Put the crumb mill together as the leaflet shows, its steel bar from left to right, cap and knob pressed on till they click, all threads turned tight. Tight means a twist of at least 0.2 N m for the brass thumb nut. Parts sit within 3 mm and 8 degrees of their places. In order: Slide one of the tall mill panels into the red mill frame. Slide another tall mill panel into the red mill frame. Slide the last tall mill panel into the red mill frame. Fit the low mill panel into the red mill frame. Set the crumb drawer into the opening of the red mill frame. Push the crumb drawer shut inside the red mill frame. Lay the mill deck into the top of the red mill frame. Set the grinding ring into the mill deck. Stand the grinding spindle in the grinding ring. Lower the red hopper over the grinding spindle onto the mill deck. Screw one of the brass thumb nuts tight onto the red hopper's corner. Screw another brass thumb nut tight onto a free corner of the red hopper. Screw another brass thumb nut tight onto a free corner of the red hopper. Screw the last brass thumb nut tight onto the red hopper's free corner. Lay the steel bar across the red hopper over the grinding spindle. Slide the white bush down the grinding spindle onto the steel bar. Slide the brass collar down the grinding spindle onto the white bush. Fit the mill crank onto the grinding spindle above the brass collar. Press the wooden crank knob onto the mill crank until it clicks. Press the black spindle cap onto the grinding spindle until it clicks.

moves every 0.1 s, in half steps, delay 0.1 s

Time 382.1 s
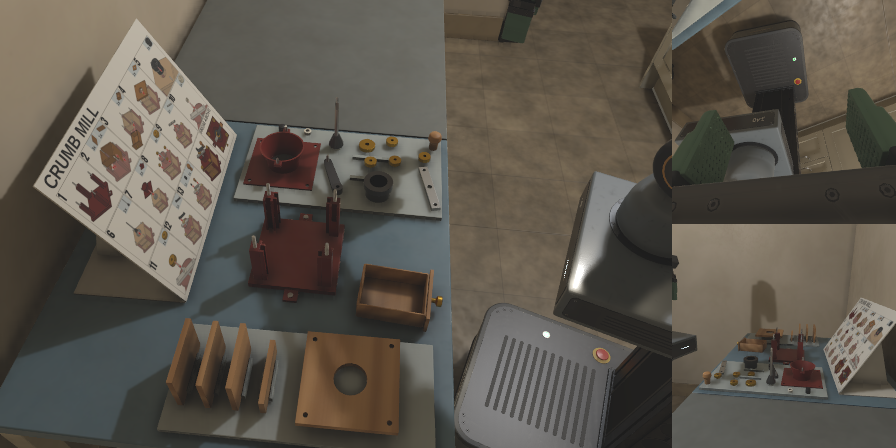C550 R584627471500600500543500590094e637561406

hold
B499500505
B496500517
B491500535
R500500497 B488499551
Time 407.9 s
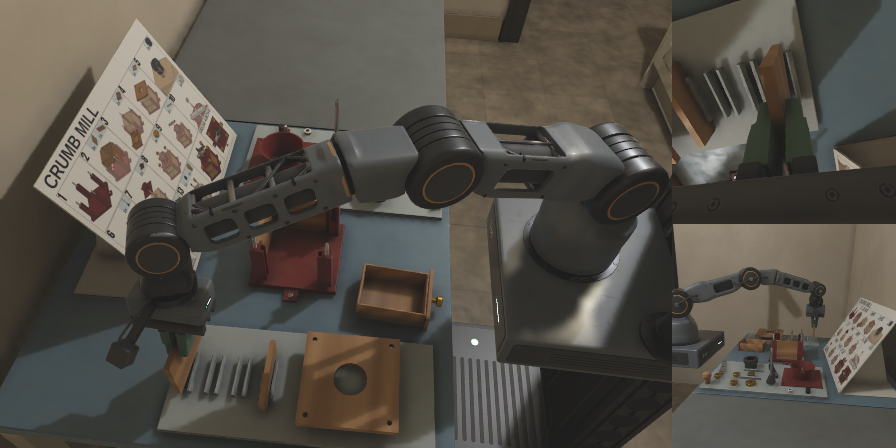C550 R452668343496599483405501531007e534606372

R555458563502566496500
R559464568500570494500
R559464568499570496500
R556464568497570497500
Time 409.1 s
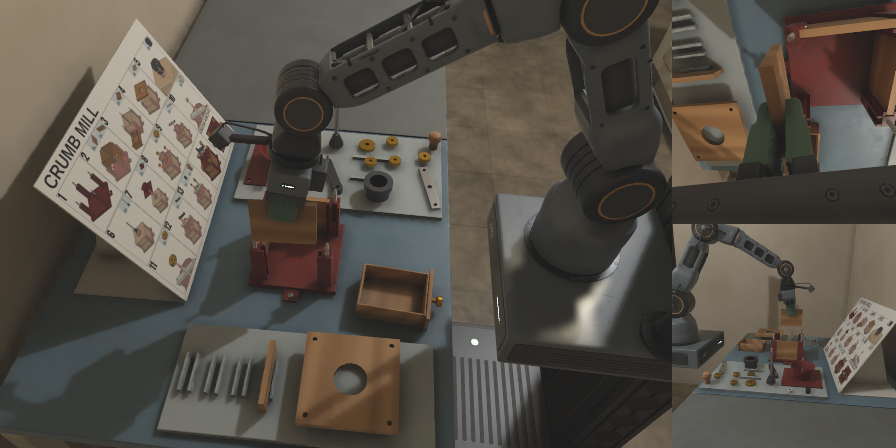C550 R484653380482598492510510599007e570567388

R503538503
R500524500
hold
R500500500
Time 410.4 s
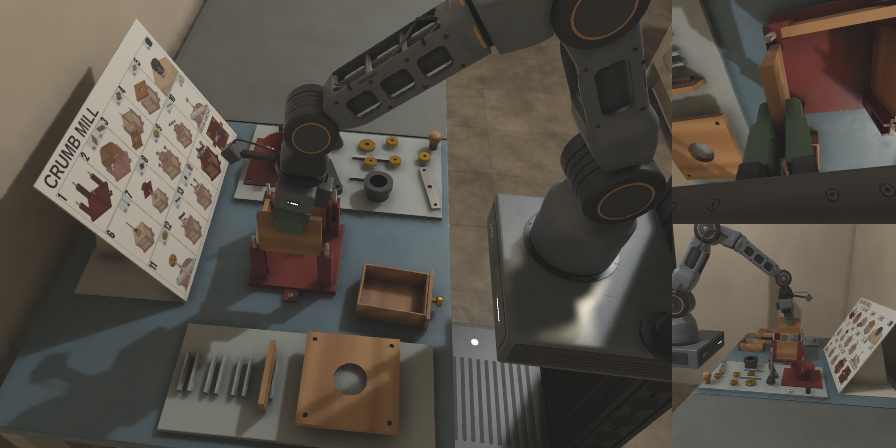C550 R485661380482598499512503599007e567569387

R500500497
hold
hold
R499520499
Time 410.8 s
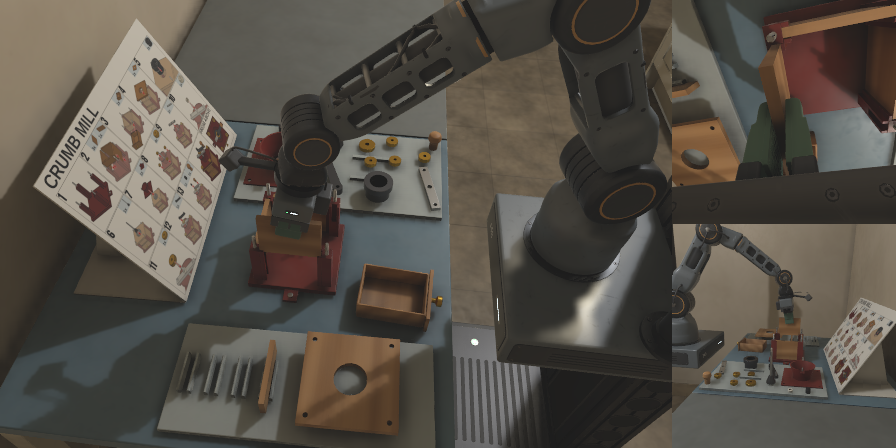C550 R485661380482598502512501599007e567569386

R499540499
R499564499
R500574500
R500566500
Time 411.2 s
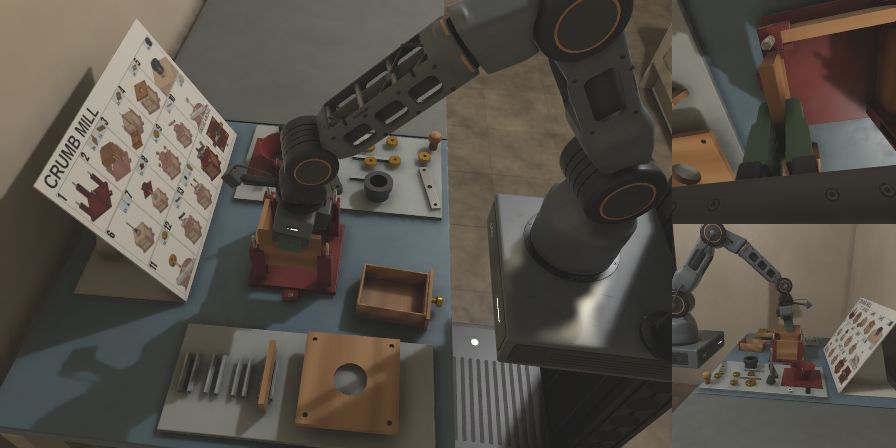C550 R485673380482598502512500599007e561572386

R500546500500500500519
R500522500
hold
hold
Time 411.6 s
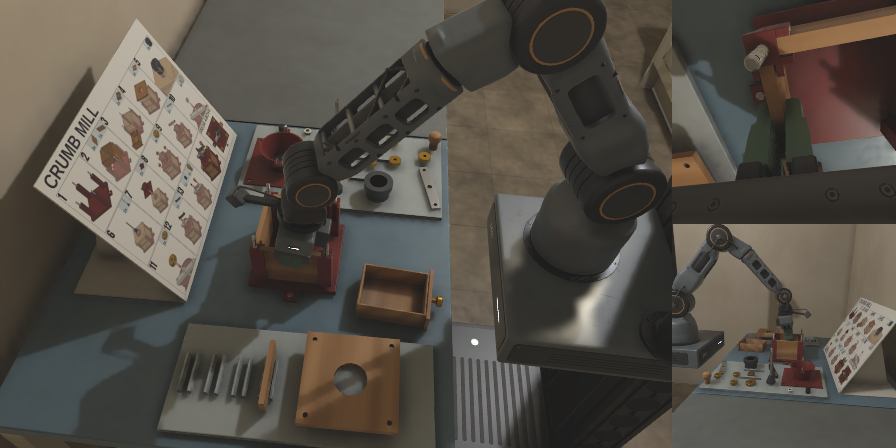C550 R485679380482598502512500599013e558574385

hold
hold
hold
hold
R500480500
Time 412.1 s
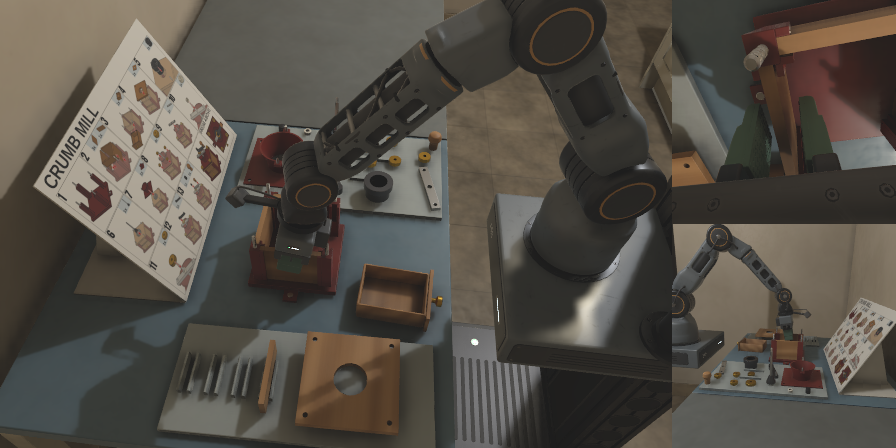C550 R485679380482598502512500599026e558574385

R500458500
R499446493501490499500
R498448483503478497500
R493470466506456495500
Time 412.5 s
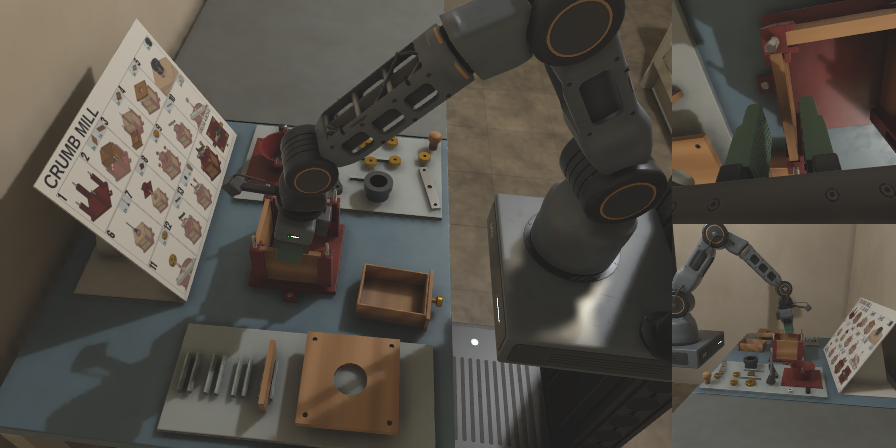C550 R484669378483599502505499600026e562571385

R491494451509436492500
R489512443510428491500
R490514441509426492500
R491514443508426490500
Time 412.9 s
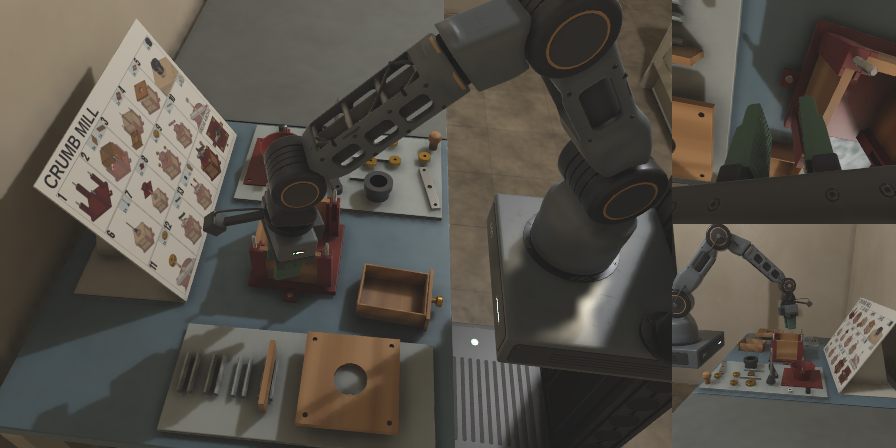C550 R482670367489599501455494589026e558574381

R490514444508426490500
R489516443505426490500
R490516441503426492500
R490514441502426493500
